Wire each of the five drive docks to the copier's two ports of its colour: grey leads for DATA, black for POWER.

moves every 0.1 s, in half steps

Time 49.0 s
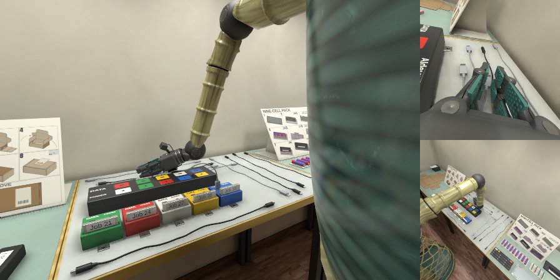C511 R431570442407537493492500600015e523436427

R502498499
R500490500
R500478500
R500462500
R499452498e513456500
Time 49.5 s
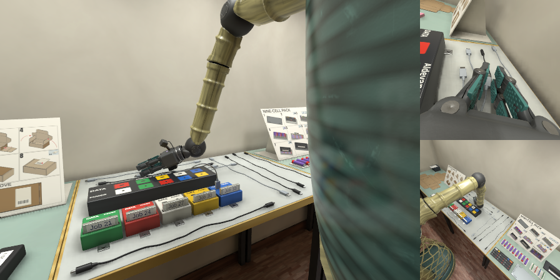C511 R431566442407537493492500600015e523432427

R499464498
hold
hold
hold
hold
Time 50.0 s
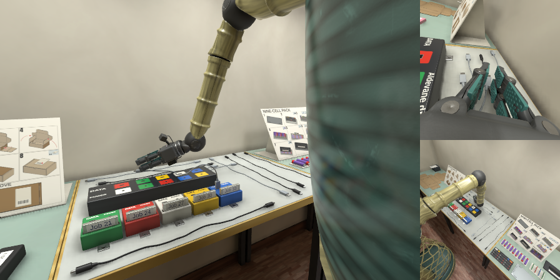C511 R431562442407537493492500600015e525428427

R501484497
R502466499501502497500
R511438499501508488500
R519418494500516479500e500380466
R536426492500526462500e474356435
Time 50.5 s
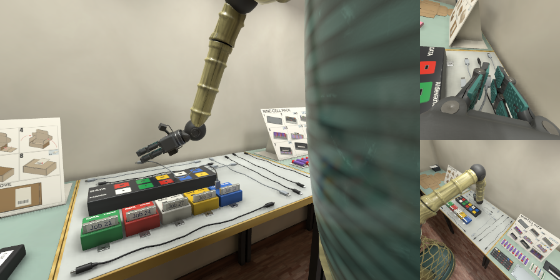C511 R434550442410544499498500600015e526413424

R550448491496536447500e450352409
R558474494493544440500e438376399
R562494496489546438500e434404399
R564504497483544439500e441434412
R563506498478542443500e476458452
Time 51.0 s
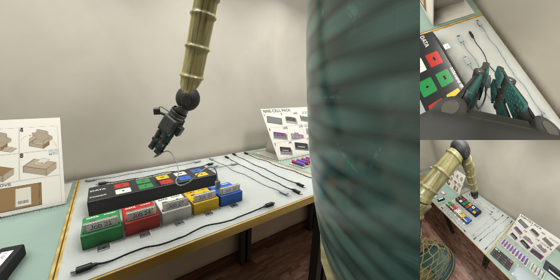C511 R447544440442580518531501595015e512384400

R558506503477540449500e539484517
R554506507478538455500e587510569
R558510507473536458500e599532585
R567510509468538458500e593550584
R571512500459542458500e578562576
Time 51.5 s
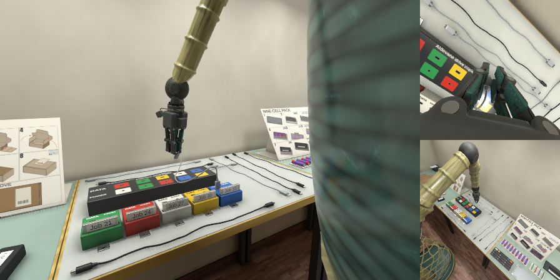C511 R465546441492599507566500575015e530387413

R571516500456542460500
R570522503458538464500
R561530503462532473500
R544534501472524481500
R522530499485514490500
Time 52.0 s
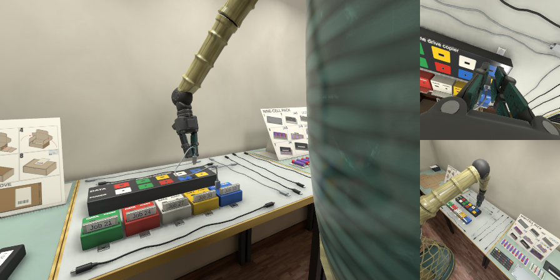C511 R481552442516594471586501550015e541405427

R508520498495506496500
R501508497
hold
hold
hold
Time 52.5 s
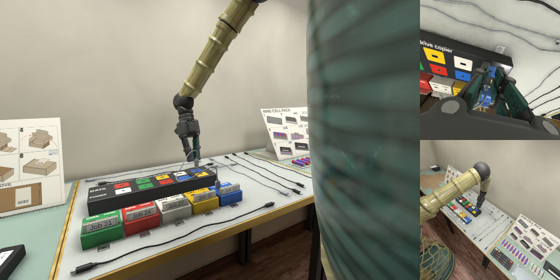C511 R482555442517594469588500548015e541408428

hold
hold
hold
R500504500
R498508501
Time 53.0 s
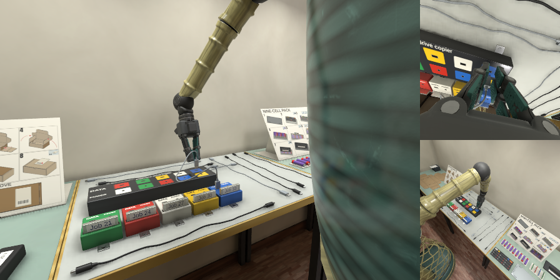C511 R482555442517594469588500548015e541408428

R497510499498500501500
R499510498
R500510500
R500508500
R499508498
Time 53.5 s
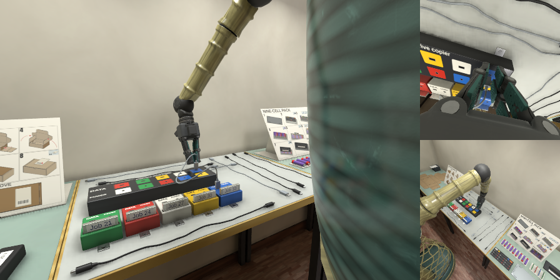C511 R482558442517593468588501548015e540410429

R499510498
R502510499
R503510501
R504512500
hold
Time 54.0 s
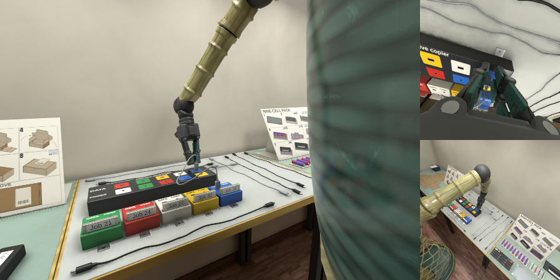C511 R482559442517593468588501548015e540411429

R502508499
R499510498
R499514498
R499518498
R501520497
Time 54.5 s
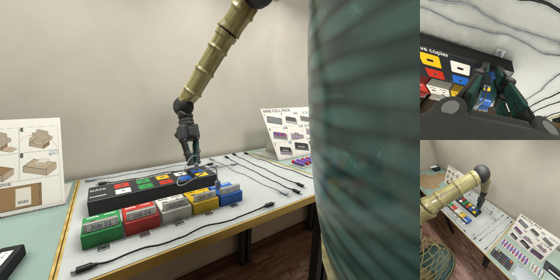C511 R482560442517593468587500548015e539412429

R501520497
R501522497
R501526497
R501530497
R500502500503500501500
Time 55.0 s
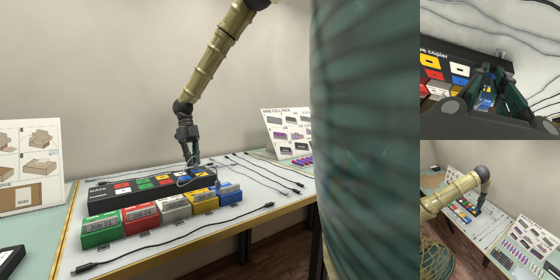C511 R482560442518592466587500549015e539414429

R502502499504502503500
hold
hold
hold
hold
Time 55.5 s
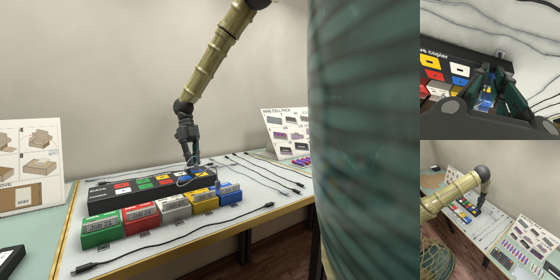C511 R482560442517593467588501548015e539413429

R503502496
R503500496503500501500
hold
R501500497500500500500
hold
hold
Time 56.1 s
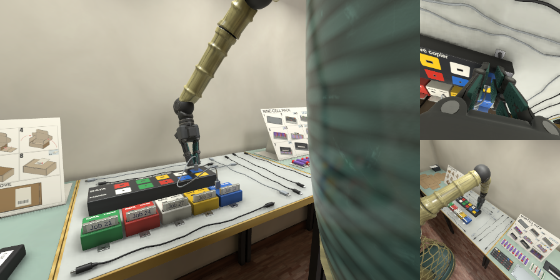C511 R482560442517593468588501548015e540412429

hold
R503506496
R503510496
R503514496
R503518496
R503522496
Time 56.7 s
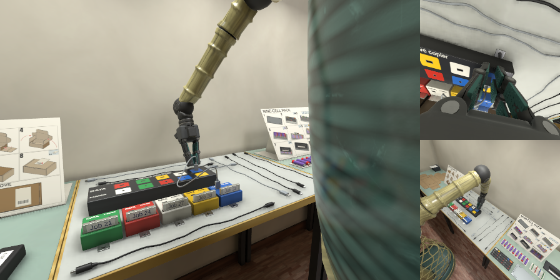C511 R482560442517593467588501548015e539413429

R504526495
R504530495
R498502501500500500500
hold
hold
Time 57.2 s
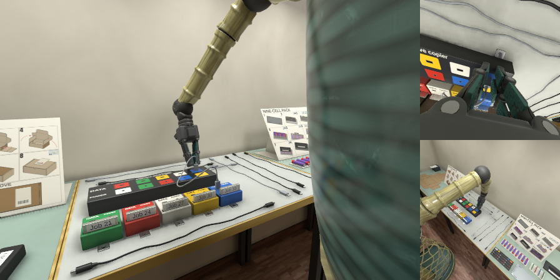C511 R482560443518592466587501548015e539414429

hold
hold
hold
R500500500
hold
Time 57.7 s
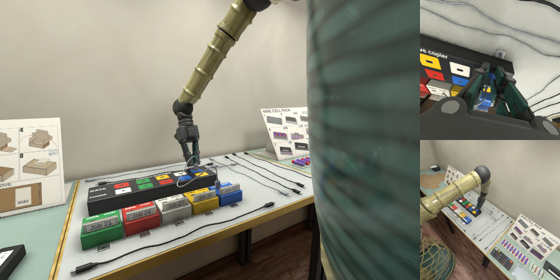C511 R482560443518592466587501548015e539414429

hold
hold
hold
R498498501500500500515
hold
hold
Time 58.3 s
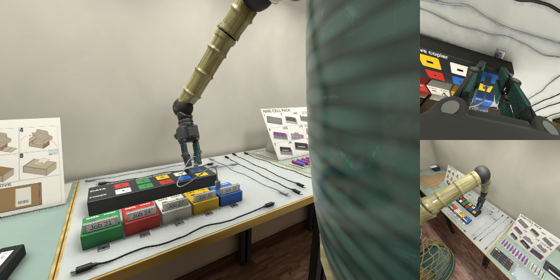C511 R482560443518592466588501548030e539414429

R501500497
hold
hold
hold
R500500500500500500497
hold
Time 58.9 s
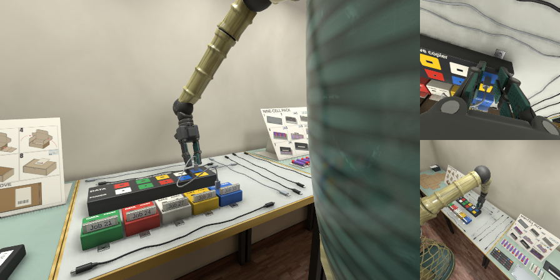C511 R482560443518592466588501548027e539413429

R500490500502502499500
R500476500505508497503
R507460505513522495500
R520448512523540492500
R528440519528556489500
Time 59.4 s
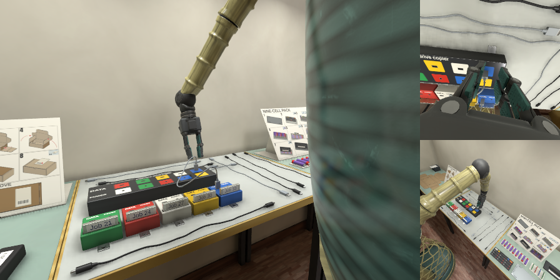C511 R485551445515595474596492527030e540403426

R532440521531564486500
R533446523533564482500
R534452525532564476500
R534456525528564471500
R532460526526560468500e407472430
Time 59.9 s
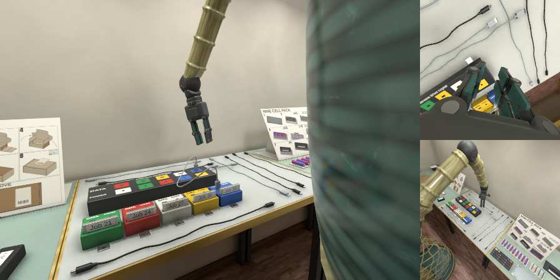C511 R494538451524596490589474464030e528383410

R533466528521556463500
R531470528518554458500
R532476533512548455500
R534480538508544452500
R539490547506536449500
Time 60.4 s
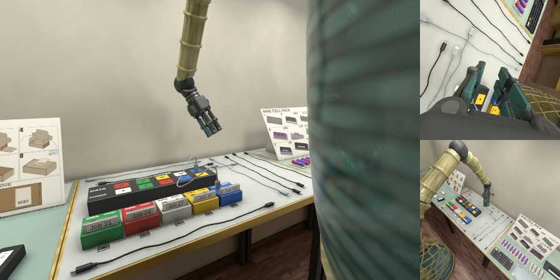C511 R504530461555582484548453426030e507389400

R542500557510524447500
R544516560522504447500
R545532562538478448500
R542550552552464454500
R536568542564462463500
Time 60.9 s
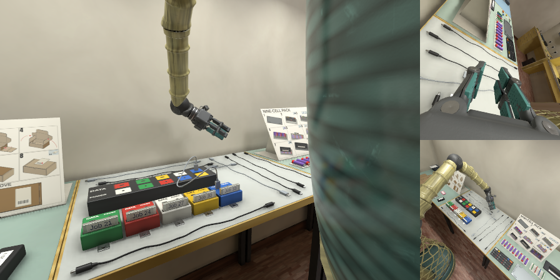C511 R516538477585552512535463414030e484416392

R532588530565468474500e408640423
R527608520561476483500e441646450
R520610512548484492500e471628477
R510596501531490499500
R504568498517494502500
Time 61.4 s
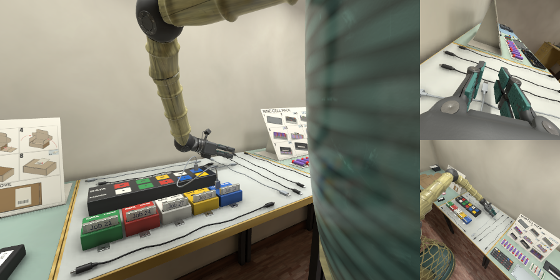C511 R521562481585531542545498411030e471449381

R502542495508496502500
R501522497
hold
hold
hold
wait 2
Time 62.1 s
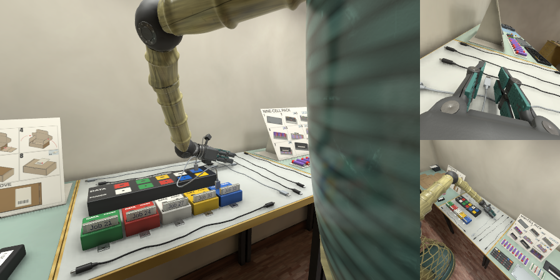C511 R521566481584530544546500411030e470455380

R502502499500500500495
R504504500
R505506502
R506508503
R508508502
